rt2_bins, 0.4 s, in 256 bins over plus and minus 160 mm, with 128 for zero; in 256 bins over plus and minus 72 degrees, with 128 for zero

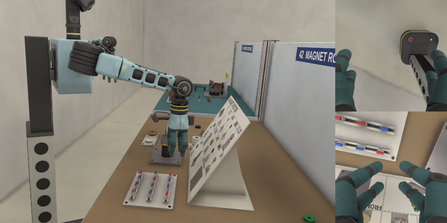R 296 -579 954, 0 1 -100, 32 95 1, 23, tips 18 -20 131, 19 20 131, -19 20 131, -19 -20 131. L 309 350 1076, 0 0 -100, 0 -100 0, 112, tips 19 66 131, 19 -66 131, -19 -66 131, -19 66 131. Base. Camera -156 -1408 1314, 43 87 -23, 90 -43 5

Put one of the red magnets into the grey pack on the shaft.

0 124 116 95 128 128 112 201 128 128 128 128 128 128 128 128 128 128 128 128 128 128 128 128 128 128 0 128 128 128 128 128 128 128 128 128 128 128 128 128 128 128
